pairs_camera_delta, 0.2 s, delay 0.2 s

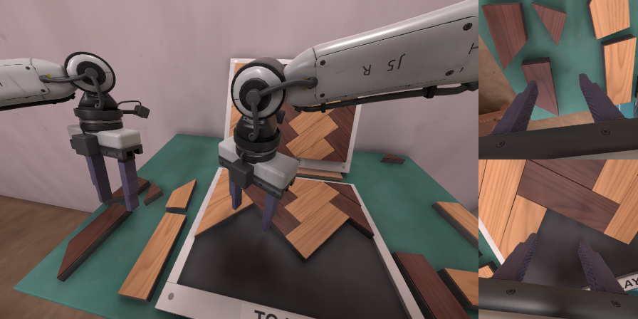R 25 118 353, 0 79 61, 76 40 -51, 69. L -279 93 369, -9 93 35, 96 18 -23, 69. Base. Camera 374, 0 -80 -60

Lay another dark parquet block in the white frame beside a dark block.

R: position x=+104 y=+34 z=-55 rotation rx=-0.4 ry=-20.0 rz=-15.9 | L: position x=+69 y=+44 z=-42 rotation rx=+11.1 ry=-2.5 rz=-5.7 | base forward=+0 left=+0 turn_left=+0.0
